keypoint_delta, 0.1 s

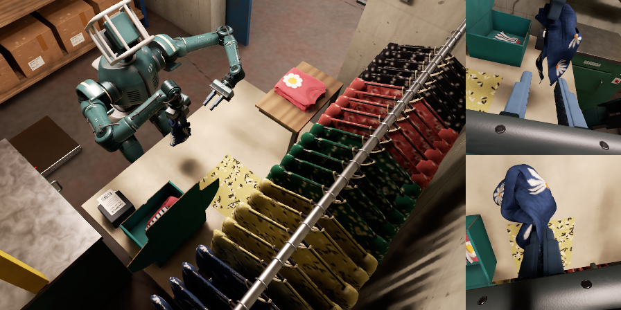R -182 1179 927, 13 99 6, 52 -12 84, 3. L -78 1213 1045, -63 30 -72, -75 -1 66, 30. Base. Camera 1501, 2 84 54, 100 -3 0

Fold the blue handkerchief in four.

R494499499507501496504500507 L496493499500496499500496499
